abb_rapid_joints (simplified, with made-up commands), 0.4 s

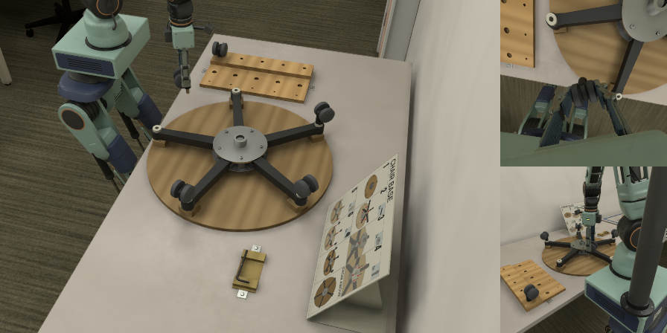R joints -50 12 -70 138 16 41 121, 317 -83 170, -2 -1 -100, 46 -89 0, 47. Torso joints 387. Base. Camera 844 -1361 1116, -17 69 -70, 97 25 1
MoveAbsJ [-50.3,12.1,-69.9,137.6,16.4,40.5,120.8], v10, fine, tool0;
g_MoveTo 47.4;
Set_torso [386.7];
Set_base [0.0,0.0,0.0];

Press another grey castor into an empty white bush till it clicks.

MoveAbsJ [-30.3,17.5,-70.8,135.5,22.4,42.3,114.6], v300, fine, tool0;
g_MoveTo 29.6;
Set_base [0.1,0.0,0.0];
